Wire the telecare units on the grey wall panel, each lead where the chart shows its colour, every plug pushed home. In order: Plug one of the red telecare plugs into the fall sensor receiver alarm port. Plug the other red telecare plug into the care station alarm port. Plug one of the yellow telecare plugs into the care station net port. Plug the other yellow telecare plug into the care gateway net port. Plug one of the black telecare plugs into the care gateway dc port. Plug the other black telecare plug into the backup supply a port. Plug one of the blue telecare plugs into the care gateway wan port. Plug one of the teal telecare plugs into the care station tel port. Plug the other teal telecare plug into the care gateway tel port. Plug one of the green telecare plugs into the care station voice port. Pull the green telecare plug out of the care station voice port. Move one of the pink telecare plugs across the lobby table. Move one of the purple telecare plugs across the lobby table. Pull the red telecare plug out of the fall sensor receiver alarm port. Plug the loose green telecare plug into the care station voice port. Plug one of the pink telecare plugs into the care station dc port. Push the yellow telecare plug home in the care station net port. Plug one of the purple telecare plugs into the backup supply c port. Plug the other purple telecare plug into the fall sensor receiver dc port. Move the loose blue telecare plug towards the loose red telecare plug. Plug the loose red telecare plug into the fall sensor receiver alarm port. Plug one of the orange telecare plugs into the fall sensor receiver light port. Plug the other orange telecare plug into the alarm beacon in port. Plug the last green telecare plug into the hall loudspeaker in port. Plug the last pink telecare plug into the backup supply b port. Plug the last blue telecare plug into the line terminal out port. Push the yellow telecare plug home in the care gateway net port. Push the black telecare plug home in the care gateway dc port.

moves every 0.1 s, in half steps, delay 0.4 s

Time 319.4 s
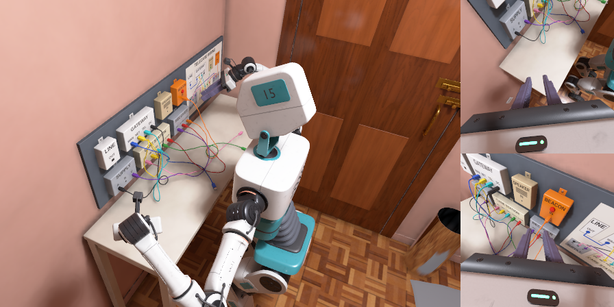C541 R479703586423563488484499599031e596698599 L440720408485581557597500525031e498718344

R541528489500462498500
R540530491500462498500
R538532491500462498500
R539530489500464498500
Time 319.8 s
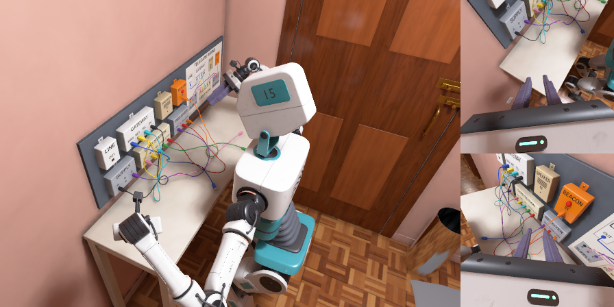C541 R488709583430564467457499590031e600703599 L440720408485581557597500525031e498718344

R541530489502464498500
R540532491502462498500
R538530491500462498500
R538528491500462498500
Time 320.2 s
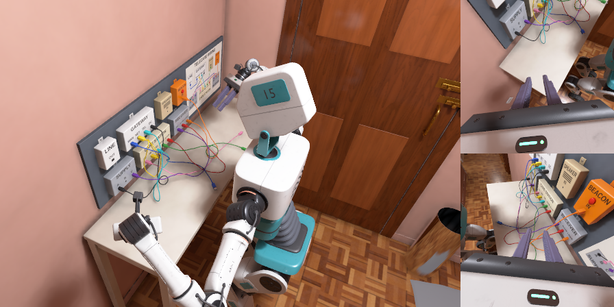C541 R497715581443564449433500574031e601704599 L440720408485581557597500525031e498718344

R534526492502462498500
R529526495502462498500
R523526498502462498500e468480506
R516526501502464498500e462476507
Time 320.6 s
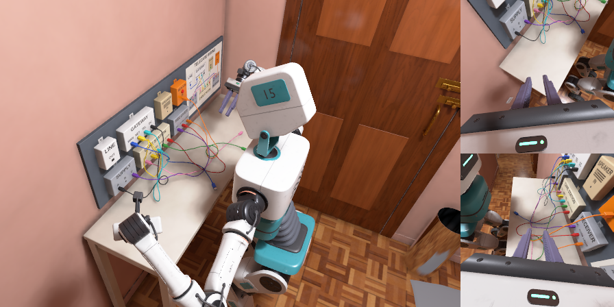C541 R506722579460565435415500552031e599704599 L440720408485581557597500525031e498718344

R514524503502464500500
R513526505502462498500
R513526505502462498500
R514526503502464500500
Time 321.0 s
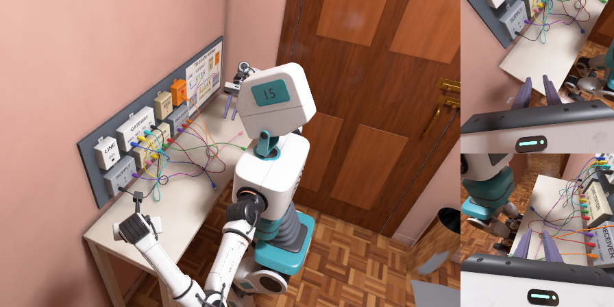C541 R511728579481566428403500526031e592700601 L440721408485581557597500525031e498718344

R516526503502464500500
R515526505502462500500
R513526505502462498500
R513526505502464498500e456482498
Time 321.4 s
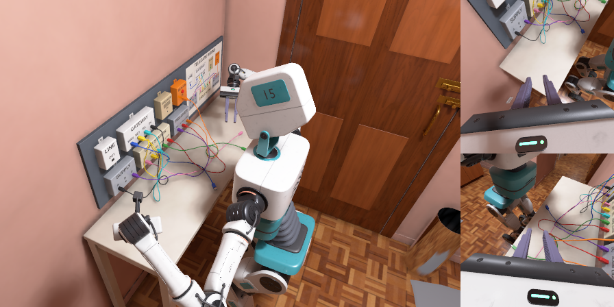C541 R514733579502567426400500497031e582697602 L440720408485581557597500525031e498718344

R513526505502464500500e459466492
R513524505502462500500e459460488
R513524505502462500500e458466488
R513526507502464500500e464472487
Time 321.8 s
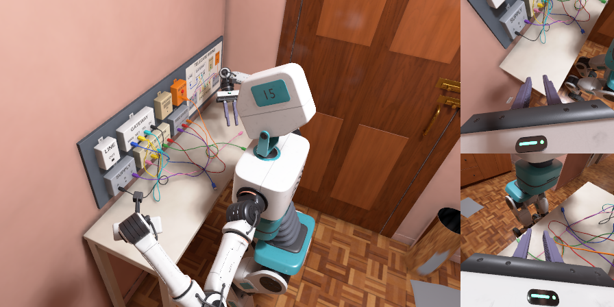C541 R517738580521568429404500472031e575697602 L440720408485581557597500525031e498718344

R515526507502464500500e465482489
R513524505502462502500e469486490
R513526505502462502500e471494492
R513526507502464500500e475498493
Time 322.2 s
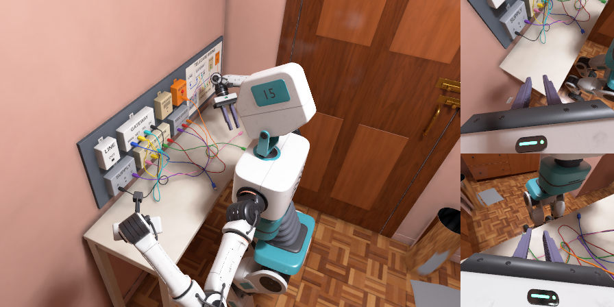C541 R520744581540568438416500446031e565689600 L440720408485581557597500525031e498718344

R513524507500464500500
R511522506500466500500
R509516504502476500500
R506510501502486502500
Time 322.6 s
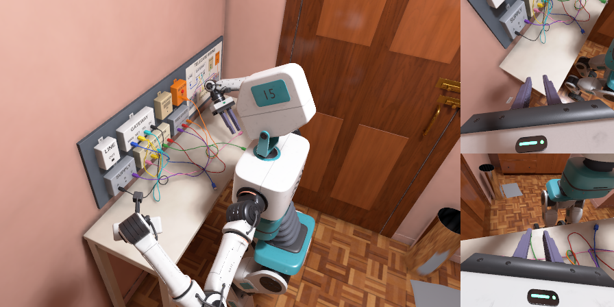C541 R523750583555569453435500424031e558686598 L440721408485581557597500525031e498718344

R502506500500492502500
hold
hold
hold
